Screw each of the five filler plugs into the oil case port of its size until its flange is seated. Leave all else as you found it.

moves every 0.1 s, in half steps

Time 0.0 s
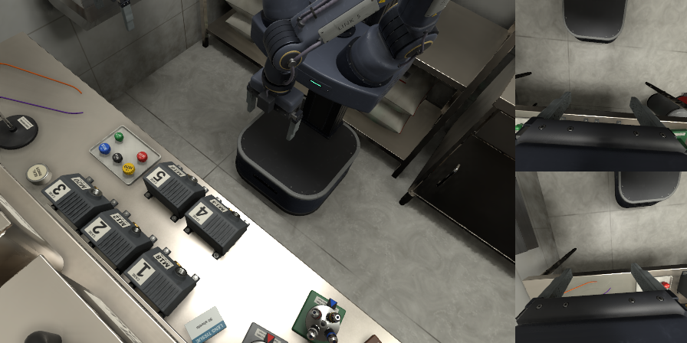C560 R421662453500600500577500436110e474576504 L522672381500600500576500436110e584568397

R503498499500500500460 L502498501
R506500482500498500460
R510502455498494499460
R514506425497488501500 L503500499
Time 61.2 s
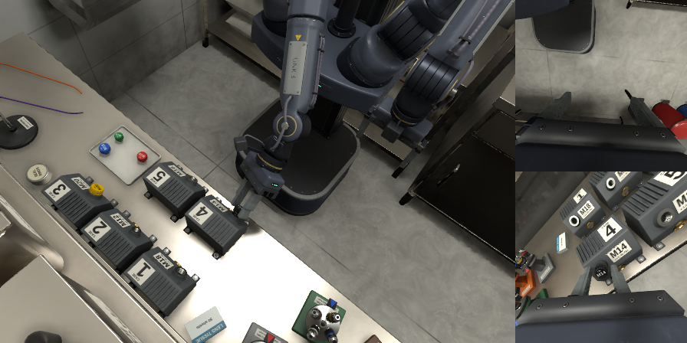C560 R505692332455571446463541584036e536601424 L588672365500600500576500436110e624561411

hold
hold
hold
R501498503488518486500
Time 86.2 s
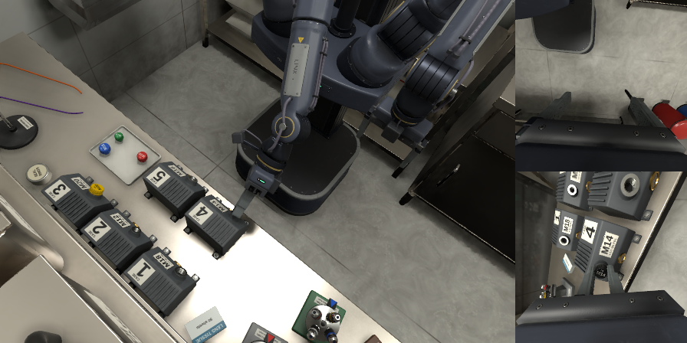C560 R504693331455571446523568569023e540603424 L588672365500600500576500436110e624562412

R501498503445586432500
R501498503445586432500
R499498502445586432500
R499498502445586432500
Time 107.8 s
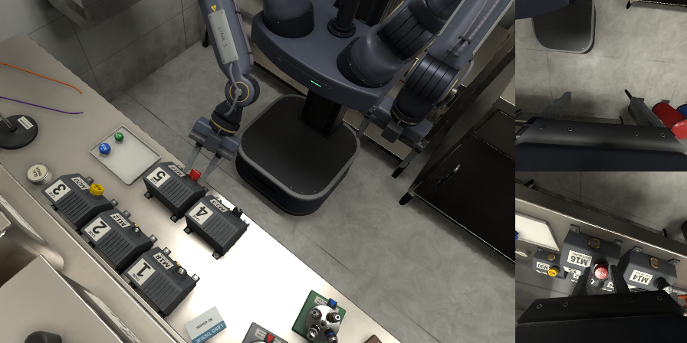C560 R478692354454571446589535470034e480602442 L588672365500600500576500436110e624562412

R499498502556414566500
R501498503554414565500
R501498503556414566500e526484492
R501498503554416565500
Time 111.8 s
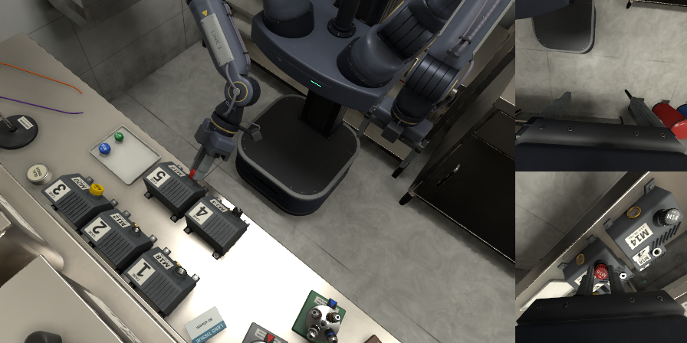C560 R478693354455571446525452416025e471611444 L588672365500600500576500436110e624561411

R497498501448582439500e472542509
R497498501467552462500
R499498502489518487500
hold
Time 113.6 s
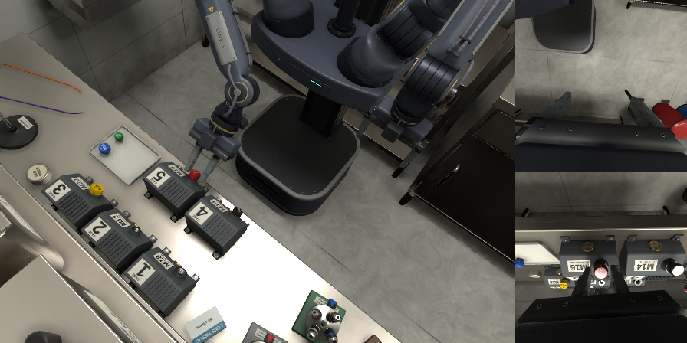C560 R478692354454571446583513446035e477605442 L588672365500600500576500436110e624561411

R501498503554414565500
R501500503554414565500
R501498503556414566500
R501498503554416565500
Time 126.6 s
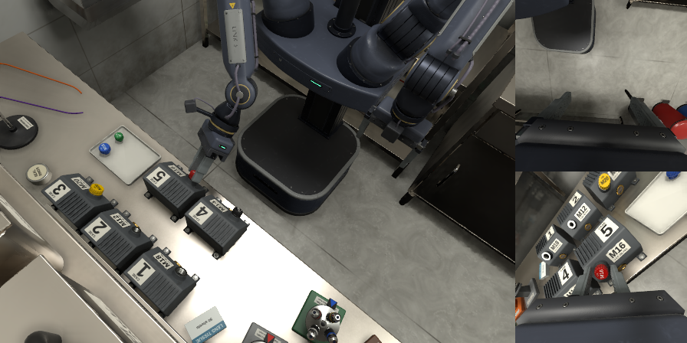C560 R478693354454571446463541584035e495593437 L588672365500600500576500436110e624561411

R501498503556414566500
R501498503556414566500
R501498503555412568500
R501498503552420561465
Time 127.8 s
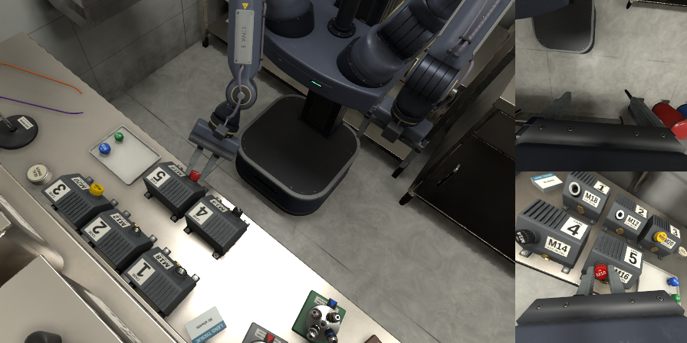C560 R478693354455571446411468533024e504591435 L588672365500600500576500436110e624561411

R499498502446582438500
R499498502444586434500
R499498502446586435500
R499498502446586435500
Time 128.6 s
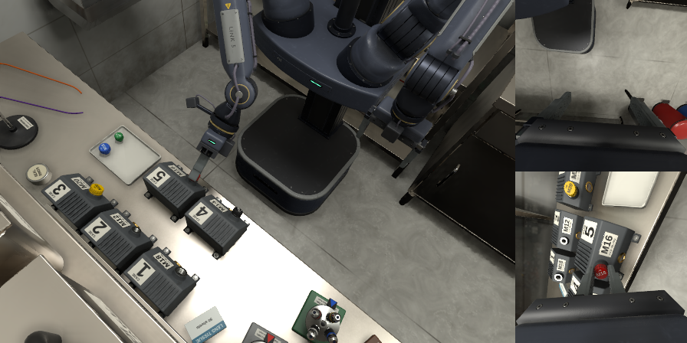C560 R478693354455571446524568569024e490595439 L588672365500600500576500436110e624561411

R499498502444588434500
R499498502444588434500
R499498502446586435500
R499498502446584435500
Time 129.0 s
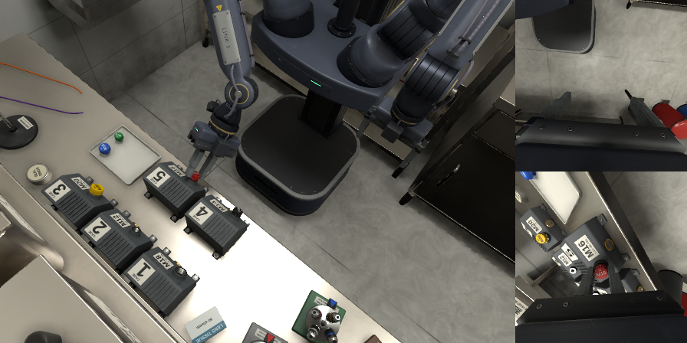C560 R478693354454571446582557506024e483600440 L588672365500600500576500436110e624561411

R499498502444588434500
R499498502444586434500
R499498502444586434500
R499498502444588434500e466536510
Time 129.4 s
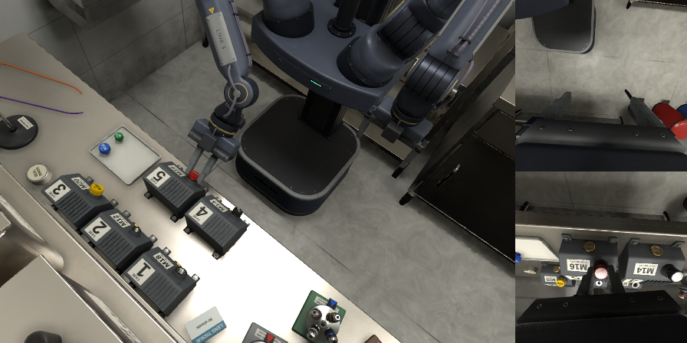C560 R478693354454571446578503438024e477605442 L588672365500600500576500436110e624561411

R499498502444586434500
R499498502446584435500
R499498502444586434500
R499498502450580440500
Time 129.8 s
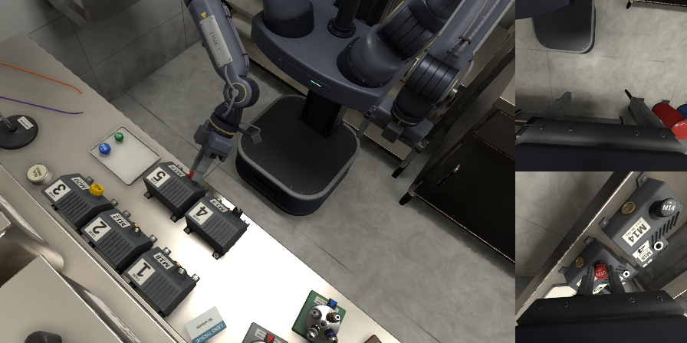C560 R478693354455571446516447417024e470613444 L588672365500600500576500436110e624561411

R499498502466552459500
R499498502488520486500
hold
hold
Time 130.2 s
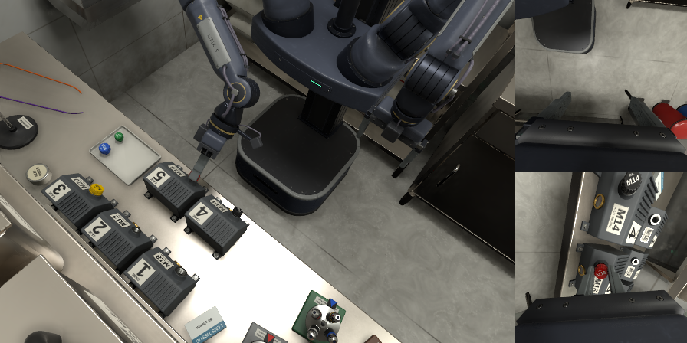C560 R478693354455571446486434426024e468616445 L588672365500600500576500436110e624561411

R499498502500500500510
hold
hold
hold
hold
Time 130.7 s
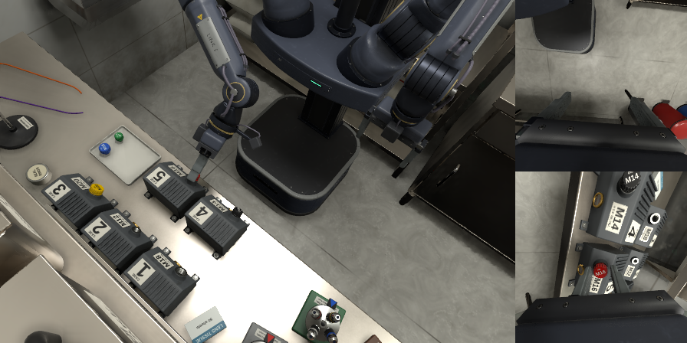C560 R477693354454571446486434426034e468616445 L588672365500600500576500436110e624561411

hold
R502498504504492505500
R501498503523464528500
R502498501543432553500
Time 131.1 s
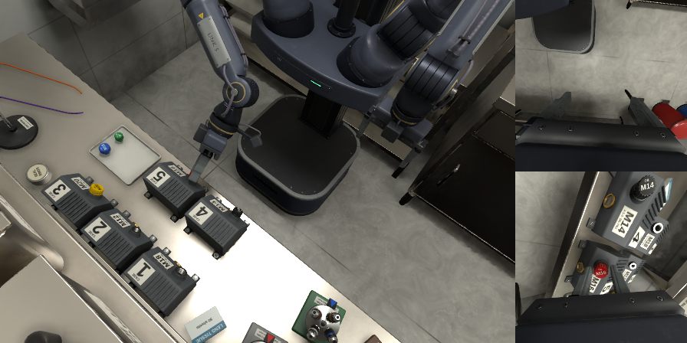C560 R477693354454571446508443418034e469614445 L588672365500600500576500436110e624561411

R502498501553416564500e525470489
R501498503556414566500
R499498502554416565500
R499498502554416565500
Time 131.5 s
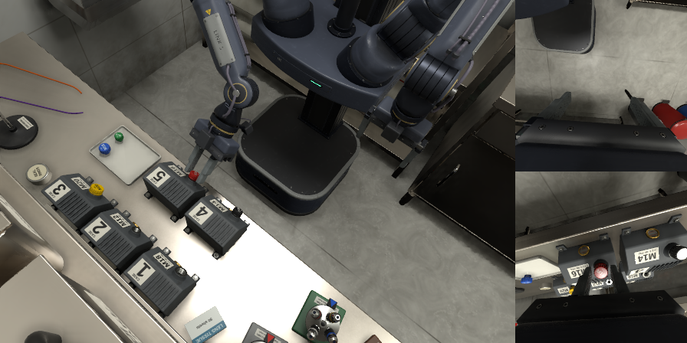C560 R477693354454571446574496433034e475607443 L588672365500600500576500436110e624561411

R501498503556414566500
R501498503556414566500
R501498503556414566500
R499498502554414565500
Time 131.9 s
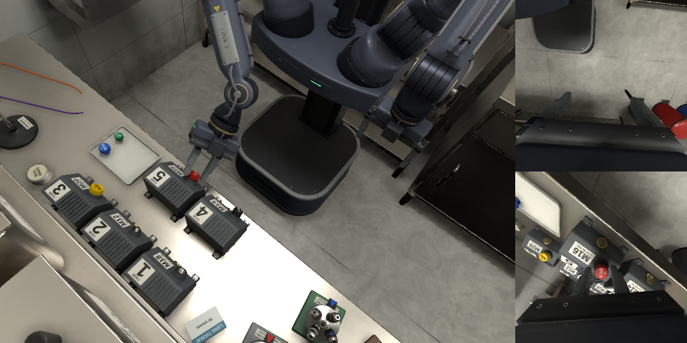C560 R478693354455571446585553498034e482601441 L588672365500600500576500436110e624561411

R501498503555412568500
R501498503555414568500e526484492
R501498503556414566500
R499498502554414565500
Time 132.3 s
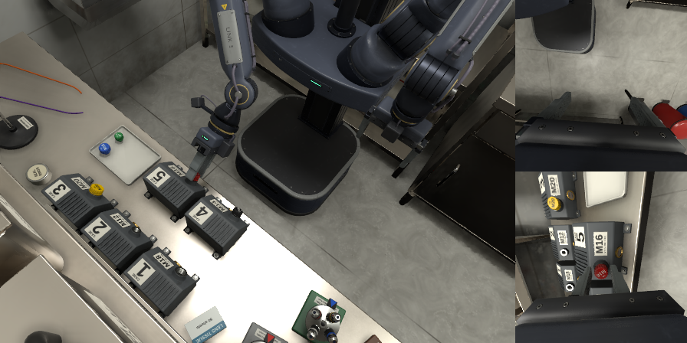C560 R478693354455571446531569565034e488597439 L588672365500600500576500436110e624561411

R499498502554414565500
R501498503555414568500
R501498503555414568500
R501498503556414566500
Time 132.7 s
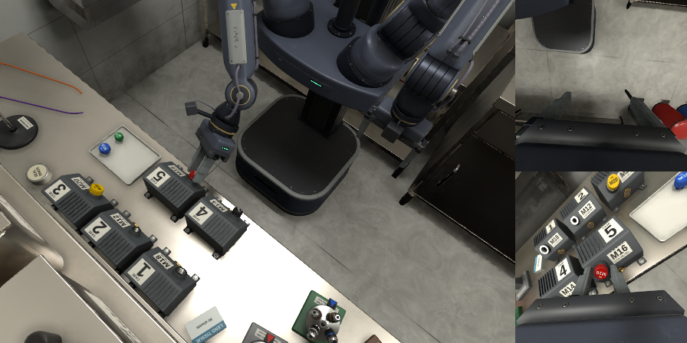C560 R478693354454571446454533582034e495593437 L588672365500600500576500436110e624561411

R501498503554416565500
R501498503554414565500
R501500503554416565500
R499498502551418563466
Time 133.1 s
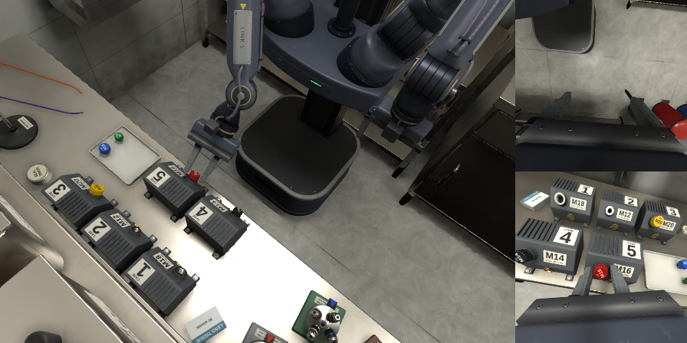C560 R478693354454571446412473539034e503591435 L588672365500600500576500436110e624561411

R499498502533450538500e511498497
R499498502512480514500
hold
hold
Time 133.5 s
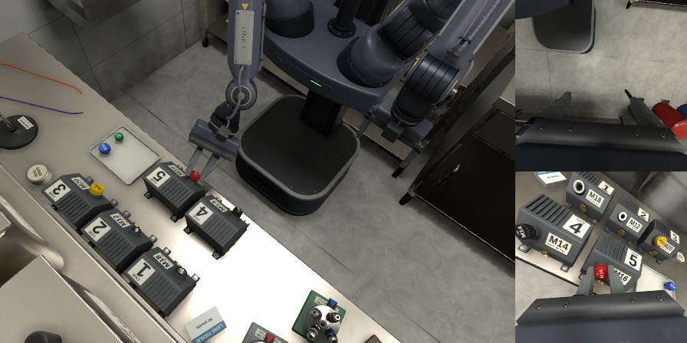C560 R478693354455571446411459521025e504591435 L588672365500600500576500436110e624561411

hold
R499498502496506495500
R499498502477536472500
R499498502456568448500
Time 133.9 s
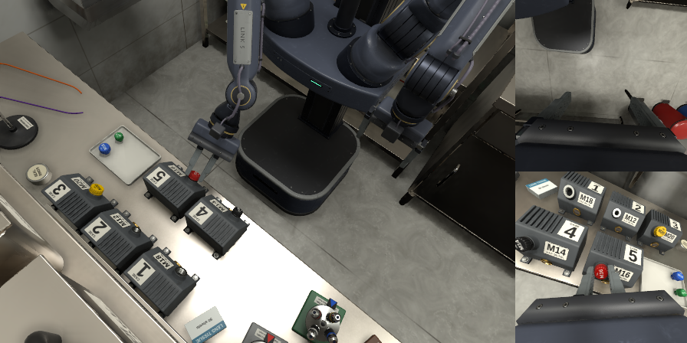C560 R478693354455571446412475541024e503591435 L588672365500600500576500436110e624561411

R499498502446582438500
R499498502444584437500
R499498502446584435500
R499498502446584435500
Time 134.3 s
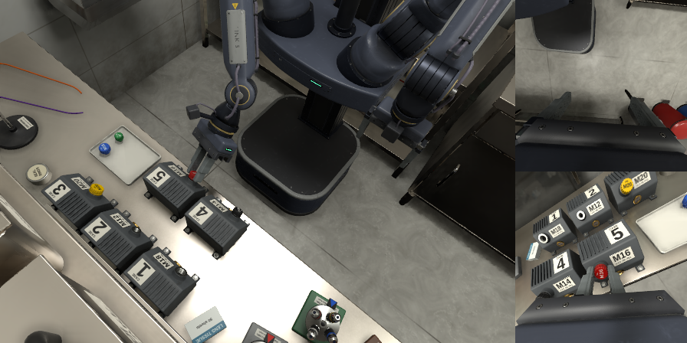C560 R478693354455571446456535583024e497593437 L588672365500600500576500436110e624561411

R499498502444588434500
R499498502444586434500
R499498502444586434500
R499498502446586435500e465522507
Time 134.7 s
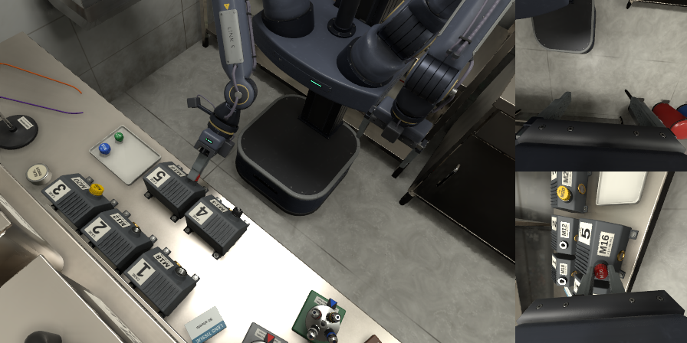C560 R478693354455571446534570563024e490595438 L588672365500600500576500436110e624561411

R499498502444588434500
R500498500446586435500
R500498500446584435500
R500498500444586437500
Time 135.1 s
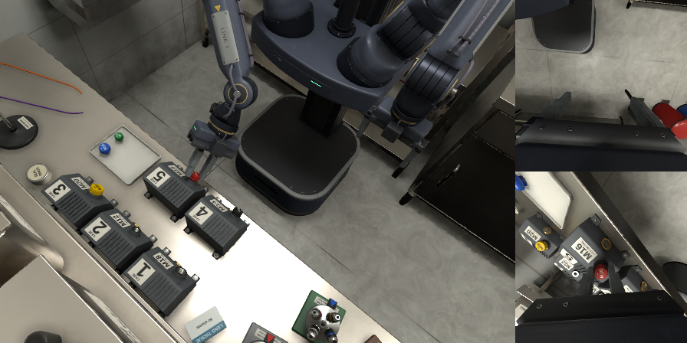C560 R478693354455571446586551496024e483600441 L588672365500600500576500436110e624561412

R499498502446586435500
R499498502446586435500e464530509
R499496502446588435500
R499496502446586435500
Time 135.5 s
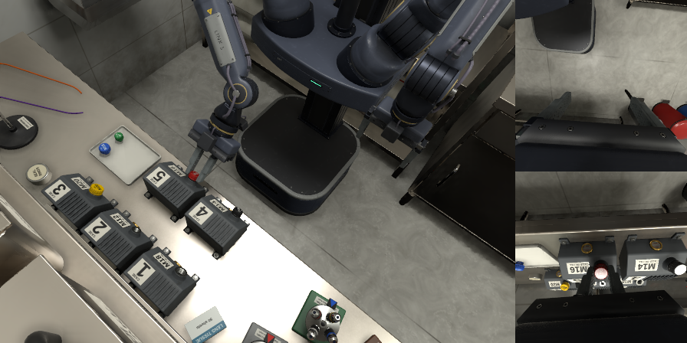C560 R478693354455571446573495432024e476606442 L588672365500600500576500436110e624561411

R499496502444588434500
R499496502444588434500
R499496502444588434500
R499496502448582439500e471544510
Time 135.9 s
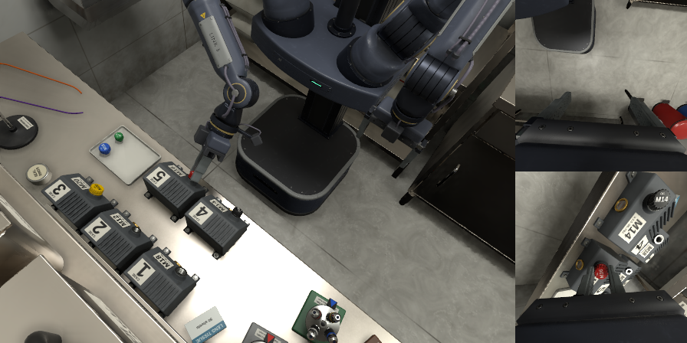C560 R478693353455571446506442419024e470613444 L588672365500600500576500436110e624561411

R499496502467552462500
R499498502488520486500
hold
hold
R498498503502500501510
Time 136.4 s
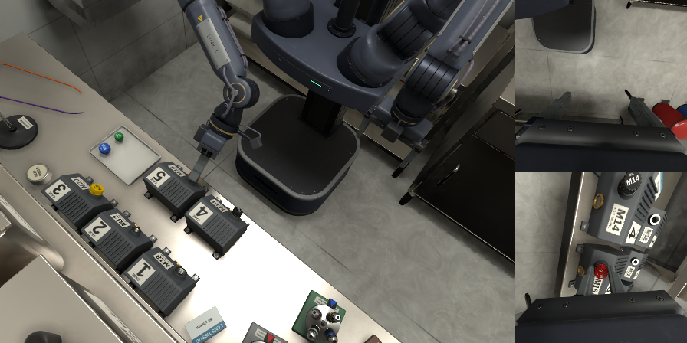C560 R478693353455571446486434426024e468617445 L588672365500600500576500436110e624561411

hold
hold
R501498503
R502500501504492505500
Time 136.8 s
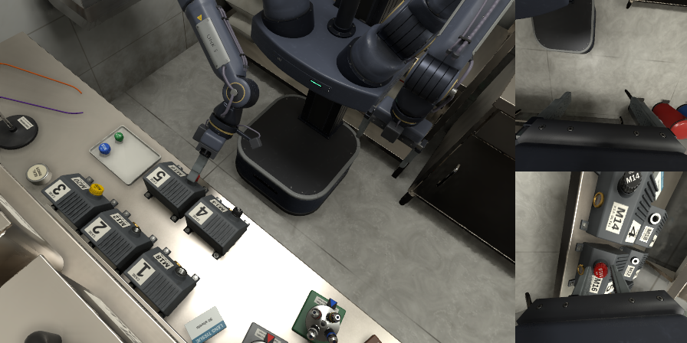C560 R477693354454571446487435426034e468617445 L588672365500600500576500436110e624561411

R502500501523464528500
R502498504544434552500
R503498502554418562500
R501498503554414565500
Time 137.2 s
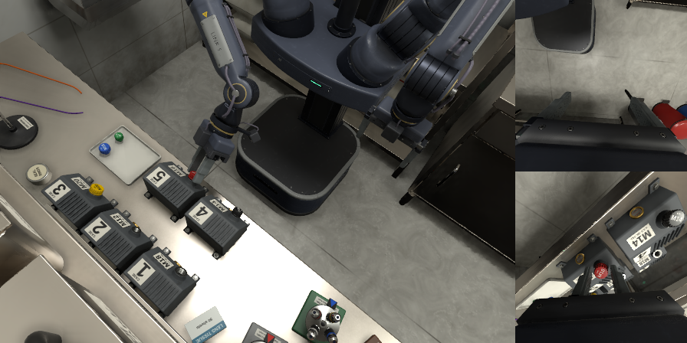C560 R478693353454571446546467418034e472611444 L588672365500600500576500436110e624561411

R499498502554416565500
R501498503554414565500
R502498501556414566500
R501498503556414566500e526478492
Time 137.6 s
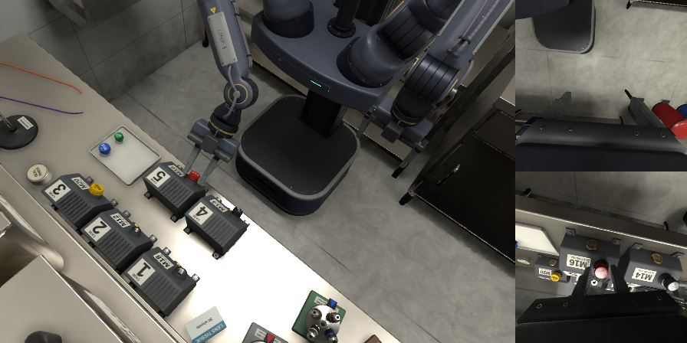C560 R478693353454571446588528462034e479603441 L588672365500600500576500436110e624561411

R501498503554416565500
R498498503554414565500
R501498503554414565500
R501498503555414568500
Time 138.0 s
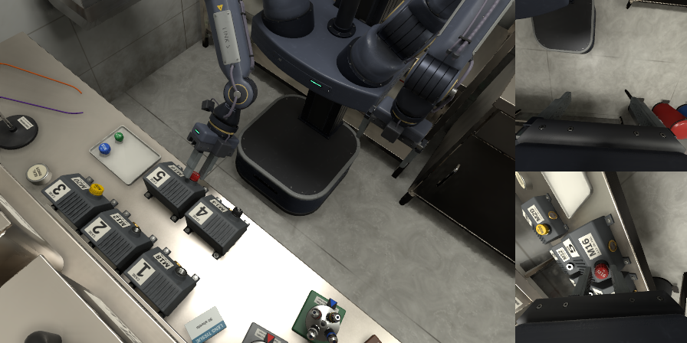C560 R477693354455571446564568535034e485599440 L588672365500600500576500436110e624561411

R501498503554416565500
R499498502556414566500
R499498502554416565500
R501498503553414567500
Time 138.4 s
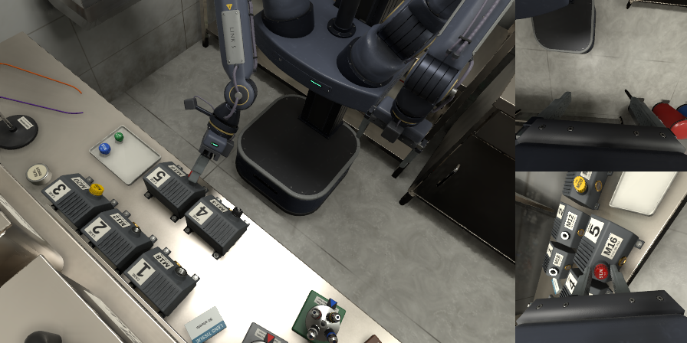C560 R477693354455571446492557582034e492595438 L588672365500600500576500436110e624561411

R501498503554416565500
R499498502556414566500e527492493
R500498500555412568500
R501498503554414565500
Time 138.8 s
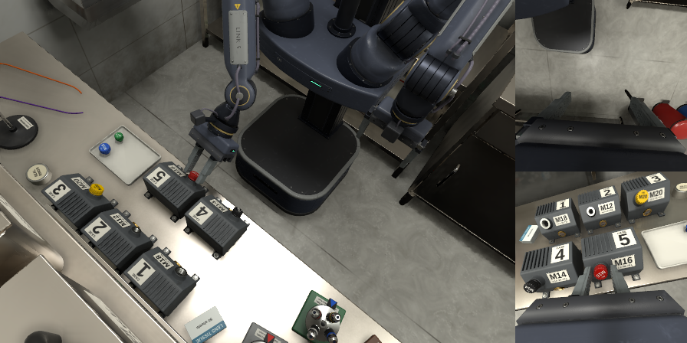C560 R477693353454571446425503566034e499592436 L588672365500600500576500436110e624562412

R501498503554416565500
R501498503550420560466
R501500503532448540500
hold
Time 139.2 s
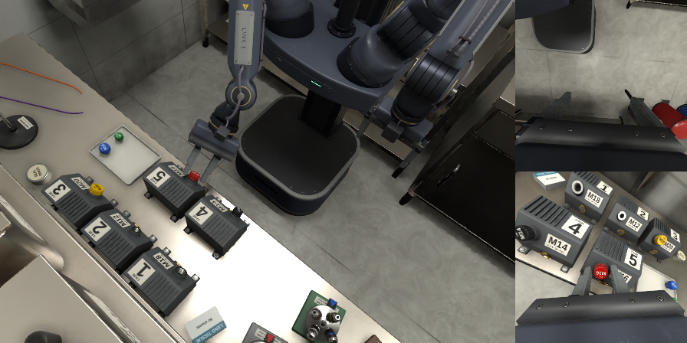C560 R478693354455571446411459522034e505591435 L588672365500600500576500436110e624562412

hold
R499498502500500500500
hold
R499498502496506495500
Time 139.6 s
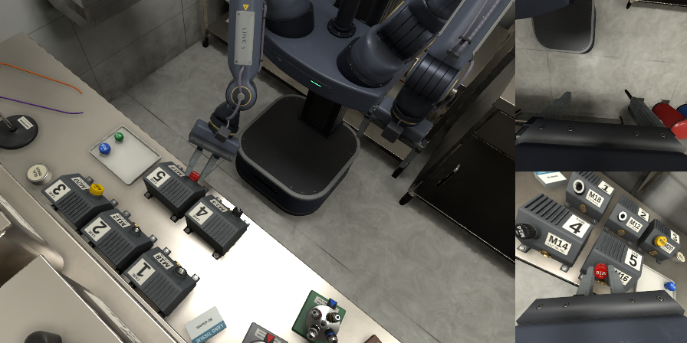C560 R478693354454571446411459522025e505591435 L588672365500600500576500436110e624562411

R499498502477536472500
R499498502456568448500
R499498502449582437500
R499498502444586434500
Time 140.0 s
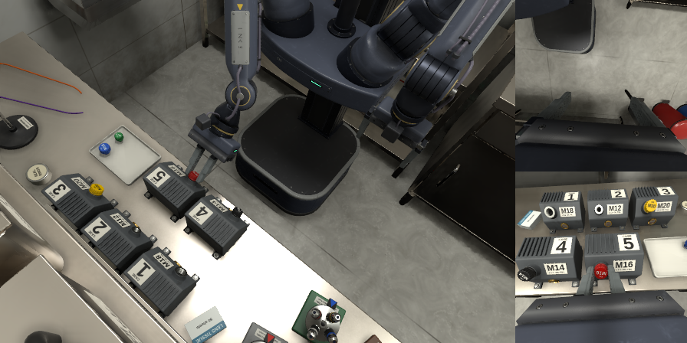C560 R478693354454571446427505568025e500592436 L588672365500600500576500436110e624562412

R499498502444586434500
R499498502446586435500
R499498502444588434500e460516509
R499498502444586434500
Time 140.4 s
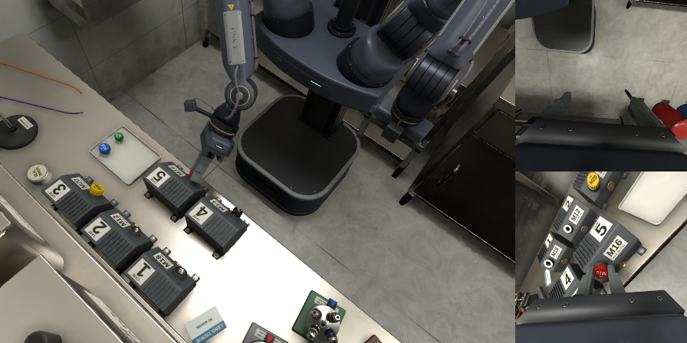C560 R478693353454571446495559581025e493594438 L588672365500600500576500436110e624561412

R499498502444586434500
R499498502446586435500
R499498502446586435500
R499498502444586434500
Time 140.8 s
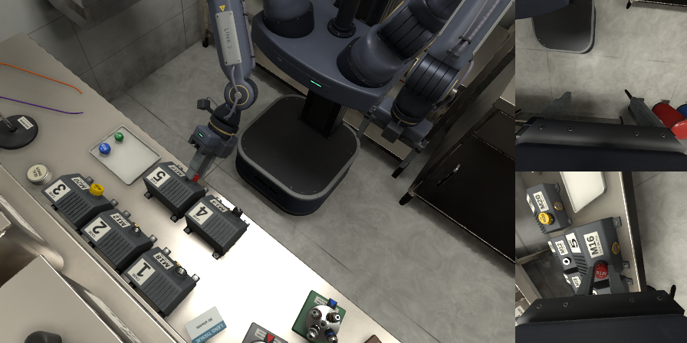C560 R477693353454571446566567532025e486598439 L588672365500600500576500436110e624561411

R499498502446586435500
R499498502446586435500
R499498502446584435500e464528509
R499498502444588434500
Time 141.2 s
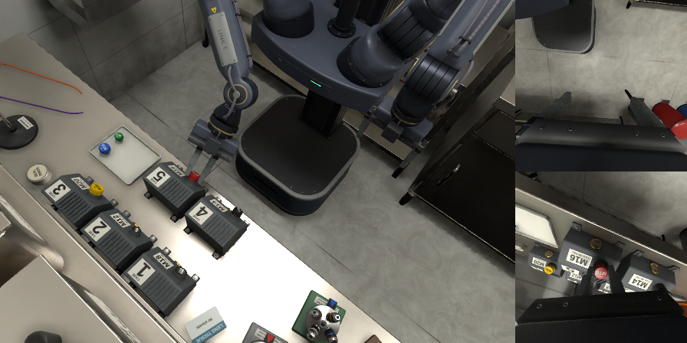C560 R477694353455571446588526461025e480603441 L588672365500600500576500436110e624561411

R499498502444586434500
R499498502444588434500
R499498502446586435500
R499498502444586434500e468540511
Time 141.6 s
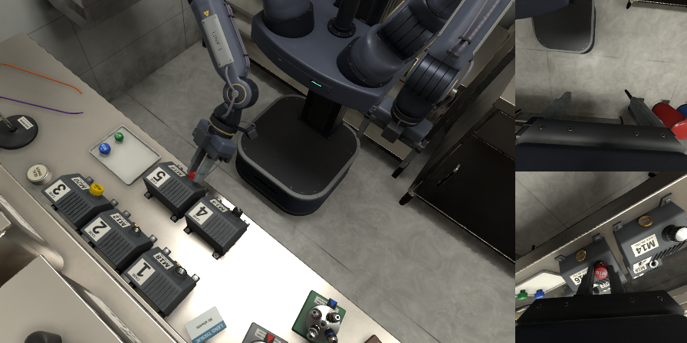C560 R477694353455571446544465417025e473609443 L588672365500600500576500436110e624561411

R499498502444588434500
R501498503447582436500
R502500501466552459500
hold
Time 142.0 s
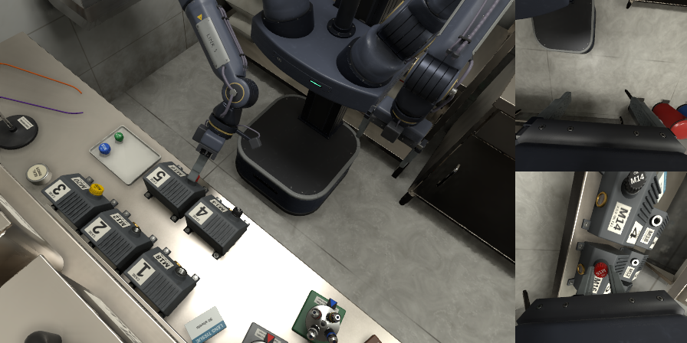C560 R477693354454571446488435425025e468616445 L588672365500600500576500436110e624562412

hold
R502498501498502499500
hold
hold
R502498501498500499512
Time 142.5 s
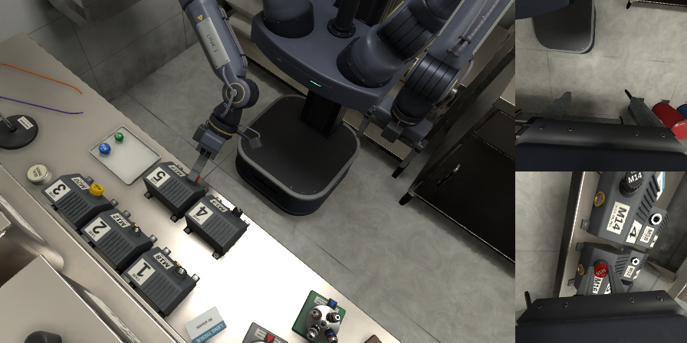C560 R477693354454571446487435425025e468616445 L588672365500600500576500436110e624562412

hold
hold
R502500501
R501498503500500500500
